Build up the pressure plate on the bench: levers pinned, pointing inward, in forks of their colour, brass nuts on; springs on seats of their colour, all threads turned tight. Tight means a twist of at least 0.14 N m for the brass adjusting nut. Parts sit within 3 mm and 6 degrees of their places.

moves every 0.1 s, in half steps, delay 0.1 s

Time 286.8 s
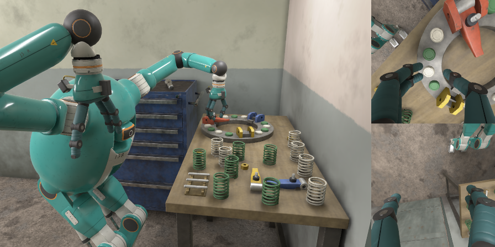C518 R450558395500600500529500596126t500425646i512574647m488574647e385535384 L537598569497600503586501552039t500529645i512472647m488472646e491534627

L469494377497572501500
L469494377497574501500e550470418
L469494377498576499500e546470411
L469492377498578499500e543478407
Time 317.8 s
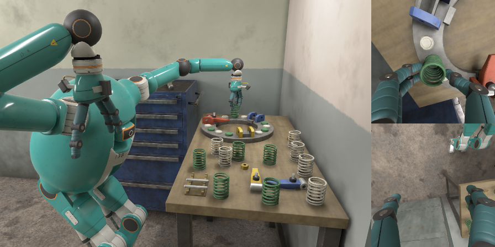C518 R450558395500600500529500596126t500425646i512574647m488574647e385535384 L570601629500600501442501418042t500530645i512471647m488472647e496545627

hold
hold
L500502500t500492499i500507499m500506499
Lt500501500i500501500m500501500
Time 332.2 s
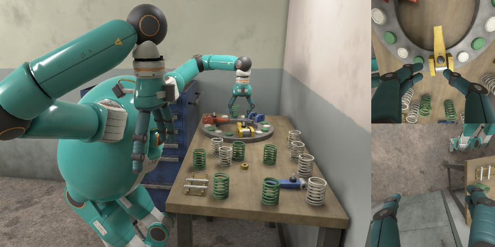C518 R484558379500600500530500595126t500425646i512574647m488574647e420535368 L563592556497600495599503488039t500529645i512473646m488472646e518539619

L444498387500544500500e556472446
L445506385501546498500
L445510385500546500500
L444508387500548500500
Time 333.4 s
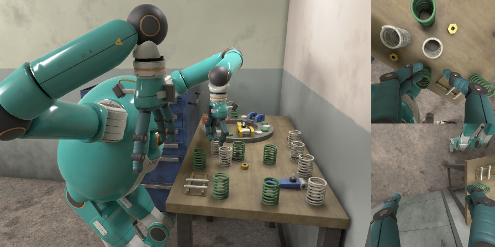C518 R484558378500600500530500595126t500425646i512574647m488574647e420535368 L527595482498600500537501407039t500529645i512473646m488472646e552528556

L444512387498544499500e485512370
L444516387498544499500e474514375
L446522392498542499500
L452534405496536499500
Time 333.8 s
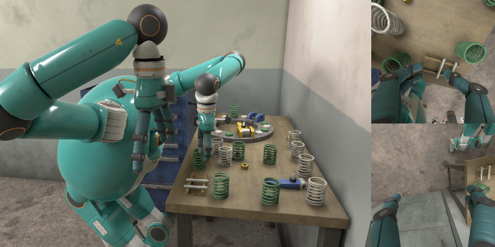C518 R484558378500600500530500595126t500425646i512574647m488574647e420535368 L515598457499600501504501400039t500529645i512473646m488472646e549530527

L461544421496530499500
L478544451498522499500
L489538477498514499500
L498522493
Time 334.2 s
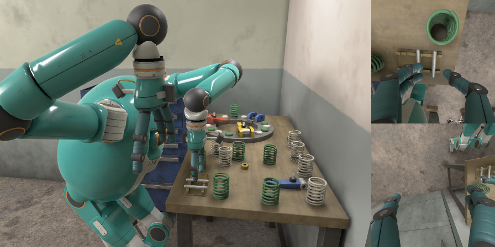C518 R484558378500600500530500595126t500425646i512574647m488574647e420535368 L508607443500600500484500401039t500529645i512473646m488472646e543537509

hold
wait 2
L500500500
hold
L499500502
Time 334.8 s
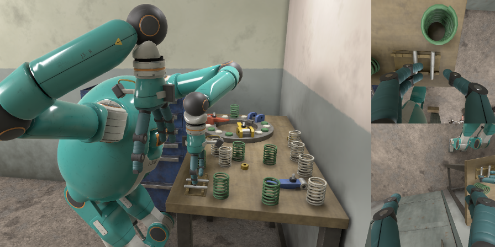C518 R484558378500600500530500595126t500425646i512574647m488574647e420535368 L508609443500600499482499402039t500529645i512473646m488472646e543538508

hold
hold
hold
L500508500t500492500i500508500m500508500
L499514502t500489500i500511500m500511500
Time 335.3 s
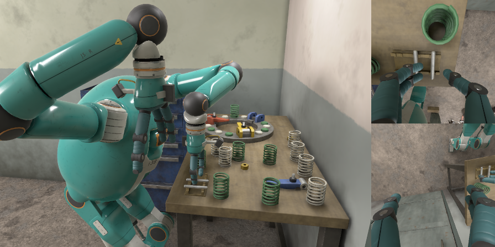C518 R484558378500600500530500595126t500425646i512574647m488574647e420535368 L508609443500600499482499402039t500529645i512473646m488472646e543538508

L497516501t500495500i500504500m500505500
L497516501t500492497i500507498m500507498
L500516500502500501500t500498500i500503500m500503500
L500516500t500492498i500506499m500506499
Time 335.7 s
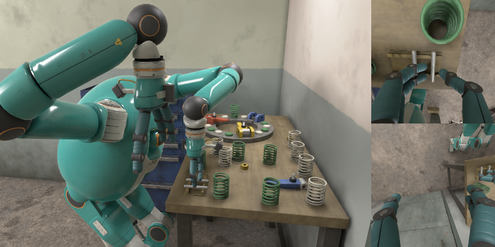C518 R484558378500600500530500595126t500425646i512574647m488574647e420535368 L507612443500600499482499402023t500520645i512480646m488480646e543540508

L500516500t500483493i500514495m500514495
L500516500t500500502i500501501m500501501
L500516500t500496499i500505499m500504499
L500514500t500510505i500493503m500494503
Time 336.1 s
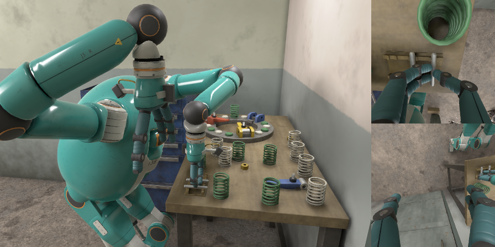C518 R484558378500600500530500595126t500425646i512574647m488574647e420535368 L508615443500600500482500402000t500508641i512490643m488490643e543542507

L500508500
L500504500t500507503i500495502m500495502
Lt500503501m500498501
Lt500501500i500499500
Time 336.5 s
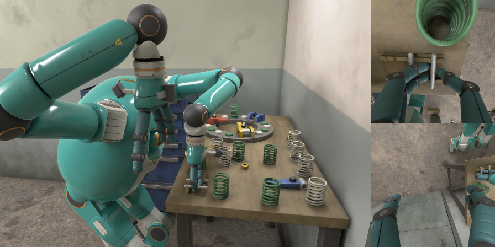C518 R484558378500600500530500595126t500425646i512574647m488574647e420535368 L508617443500600500482500402017t500518646i512484647m488484647e543543507

Lt500495500i500504500m500504500
Lt500494500i500505500m500505500
Li500505500m500505500
Lt500496498i500503499m500503499
Lt500488495i500509497m500509497
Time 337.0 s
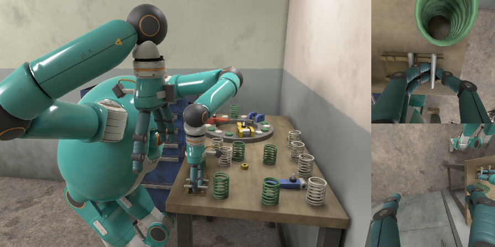C518 R484558378500600500530500595126t500425646i512574647m488574647e420535368 L508617443500600500482500402009t500513646i512487647m488487647e543543507

Lt500482491i500514494m500514494
L500496500t500481491i500515494m500515494
L501478503
L507454511500498500500t500483492
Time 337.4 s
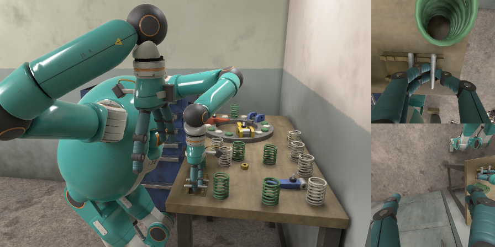C518 R484558378500600500530500595126t500425646i512574647m488574647e420535368 L508617443500600500482500402004t500510645i512489646m488489646e543543507

L524432533501496498500t500484492i500513494m500513494
L543422557501494498500t500485493i500512495e523452569
L558436578500494500500t500486493m500512495e532458596
L570458593500494500500e535472611
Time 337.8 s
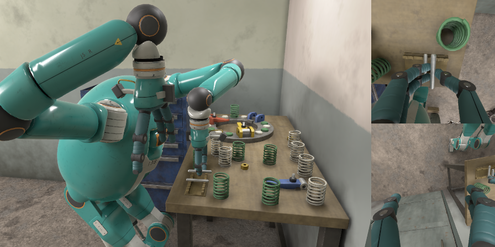C518 R484558378500600500530500595126t500425646i512574647m488574647e420535368 L512604450501600500485500401004t500510645i512489646m488489646e546535516

L575476601500494500500t500486494
L577486602502494501500
L577492602502494501500
L577492602501492498500
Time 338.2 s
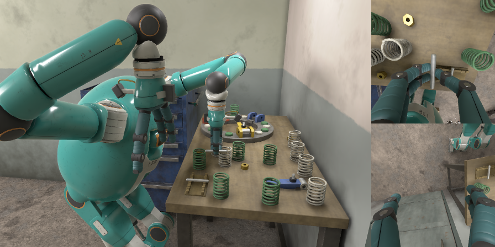C518 R484558378500600500530500595126t500425646i512574647m488574647e420535368 L528598471500600499490500401004t500511645i512489646m488489646e553532541

L576492604501492498500t500487494i500511496m500511496e494500619
L575492601502492501500i500510496m500510496
L575494601502492501500t500488495
L577494602501494498500
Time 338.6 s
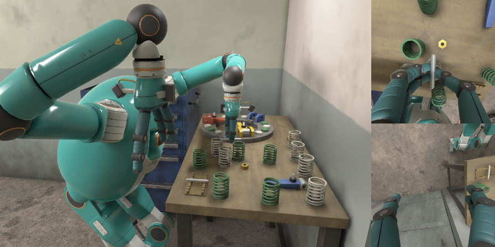C518 R484558379500600500530500595126t500425646i512574647m488574647e420535368 L545596493500600499496499400005t500511645i512489646m488489646e552533568

L577492602501494498500t500489495i500509496m500510496
L576492604503492499500e462506584
L576492604503492499500t500490495m500509496e459502574
L577492602501494498500
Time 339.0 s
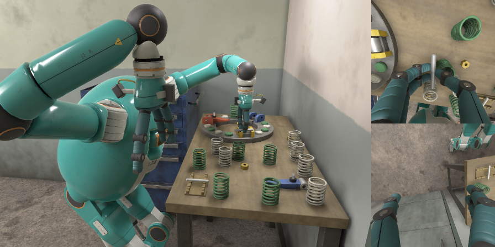C518 R484558379500600500530500595126t500425646i512574647m488574647e420535368 L561594516501600500501500400005t500511645i512489646m488489646e545536589

L577496602500494500500
L577498602500494500500t500488495m500510496
L575506601503494499500t500486493i500511495m500511495
L571520595503494499500t500485493m500512495
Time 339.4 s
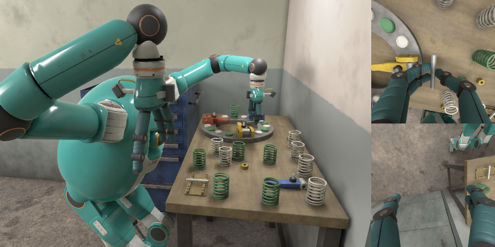C518 R484558379500600500530500595126t500425646i512574647m488574647e420535368 L578593538501600499506499400005t500511645i512489646m488489646e538539601

L551550568501496498500
L528574538i500512495e496514509
L511568515501498498500t500485493
L503546503
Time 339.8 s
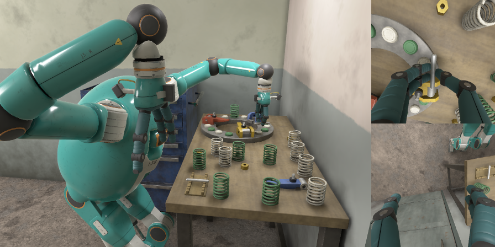C518 R484558379500600500530500595126t500425646i512574647m488574647e420535368 L589601553501600500509499400004t500511645i512489646m488489646e535542605

L499526497
hold
hold
hold
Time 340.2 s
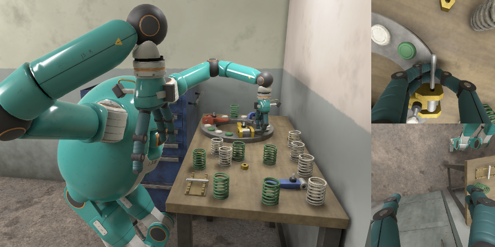C518 R484558378500600500530500595126t500425646i512574647m488574647e420535368 L590610554502600500509500400004t500511645i512489646m488489646e536544606

hold
L498498499
L494498500499502502500
L494500500
L494502500
L494504500
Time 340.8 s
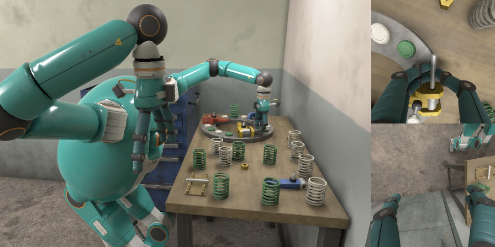C518 R484558378500600500530500595126t500425646i512574647m488574647e420535368 L589610554501600500509500400004t500511645i512489646m488489646e535543606

L494504500
L492502499
L492500499
L490498498
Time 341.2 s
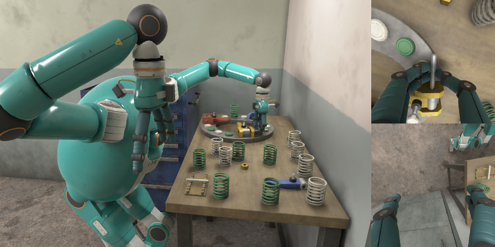C518 R484558378500600500530500595126t500425646i512574647m488574647e420535368 L588610554501600500508500400004t500511645i512489646m488489646e535544606

L487498500
L487498500
L490500498
hold
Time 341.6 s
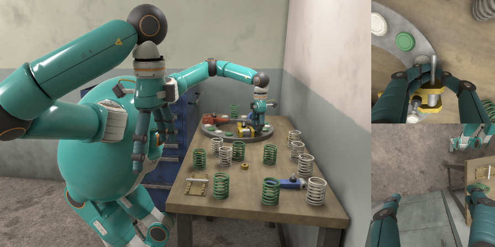C518 R484558378500600500530500595126t500425646i512574647m488574647e420535368 L585610553501600500509500400004t500511645i512489646m488489646e534543608

hold
hold
L497500501t500493497i500506498m500507497
Lt500499500i500501500m500501500
L498500499t500502500i500499500m500498500
